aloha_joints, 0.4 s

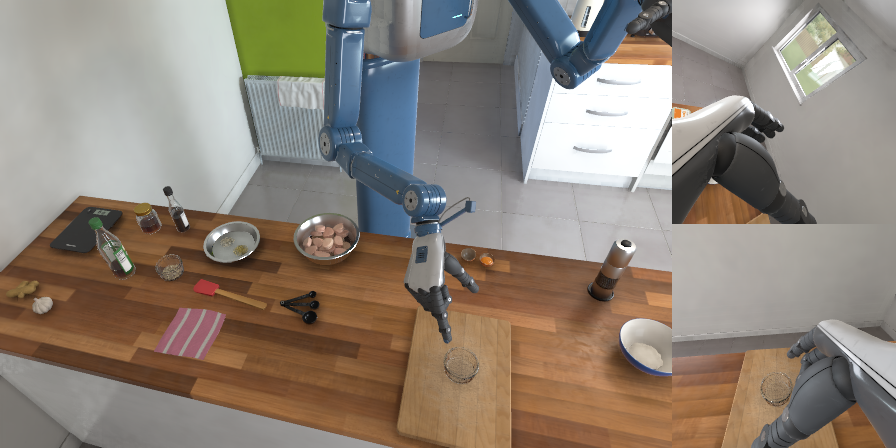R joints 5 13 3 98 -9 -58 81, 777 -417 177, 54 27 -80, 43 -90 -1, 98, tips 21 -15 175, 22 147 177, 9 62 105, -14 57 94, -30 56 85. L joints 37 18 -20 121 30 -70 105, 788 26 698, 37 -91 -17, -89 -40 21, 136, tips 21 15 175, 30 -148 177, 6 -149 178, -18 -150 173, -40 -147 146. Torso joints 751. Camera 1198 -928 1064, -65 32 -68, 50 86 -7
[0.654, 0.311, -0.345, 2.112, 0.522, -1.230, 1.826, 1.00, 0.021, 0.015, 0.175, 0.030, -0.148, 0.177, 0.006, -0.149, 0.178, -0.018, -0.150, 0.173, -0.040, -0.147, 0.146, 0.079, 0.234, 0.046, 1.716, -0.155, -1.005, 1.410, 0.72, 0.021, -0.015, 0.175, 0.022, 0.147, 0.177, 0.009, 0.062, 0.105, -0.014, 0.057, 0.094, -0.030, 0.056, 0.085, 0.751]

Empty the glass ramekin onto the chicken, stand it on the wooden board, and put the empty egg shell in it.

[0.655, 0.311, -0.345, 2.114, 0.522, -1.232, 1.827, 1.00, 0.021, 0.015, 0.175, 0.030, -0.148, 0.177, 0.006, -0.149, 0.178, -0.018, -0.150, 0.173, -0.040, -0.147, 0.146, -0.008, 0.220, 0.017, 1.816, -0.142, -1.022, 1.397, 0.53, 0.022, 0.003, 0.176, 0.022, 0.127, 0.178, 0.009, 0.062, 0.105, -0.014, 0.057, 0.094, -0.030, 0.055, 0.085, 0.750]
